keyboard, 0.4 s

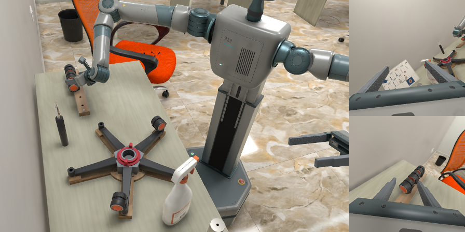R -423 964 1253, -64 55 54, 62 -6 78, 75. L 432 626 555, -99 7 -15, -11 41 90, 128. Base. Camera 1092, 6 68 73, 100 -9 0

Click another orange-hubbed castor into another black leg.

R> a39 f2 w89 e16 l1
